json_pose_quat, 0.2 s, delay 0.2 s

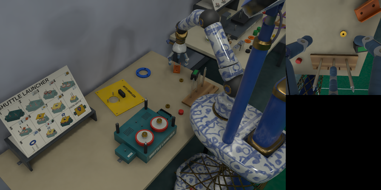R 562 -130 924, -1 2 -100, -32 -95 -2, 93, tips 0 -55 146, 47 27 147, -47 27 147. Base. Camera -418 936 2022, 56 -44 -70, -62 -78 0
{"arm": {"position": [0.562, -0.130, 0.924], "rotation": [0.010, -0.987, 0.160, 0.007], "gripper": 0.093, "thumb": [0.000, -0.055, 0.146], "index": [0.047, 0.027, 0.147], "middle": [-0.047, 0.027, 0.147]}, "base": [0.000, 0.000, 0.000]}

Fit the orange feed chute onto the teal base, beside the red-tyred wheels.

{"arm": {"position": [0.622, -0.205, 0.895], "rotation": [0.005, -0.957, 0.291, 0.005]}}
